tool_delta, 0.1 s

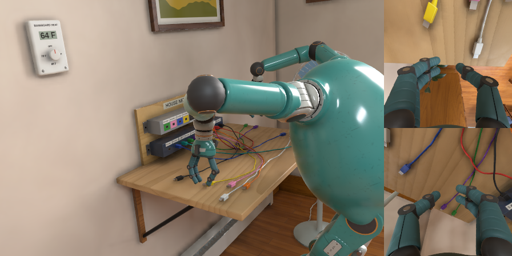R 301 429 1672, -3 99 12, -100 -2 -4, 29, tips 0 -24 146, 12 23 147, -12 23 146. L -4 488 1044, -9 99 -8, 78 2 -63, 29, tips 0 24 145, 12 -23 146, -12 -23 146. Base. Camera 553, -2 27 96, 100 9 0

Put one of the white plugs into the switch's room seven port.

R500500500500500500501t500499500i500501500m500500500 L500500500500500500500t500501500i500499501m500500500 B498499500
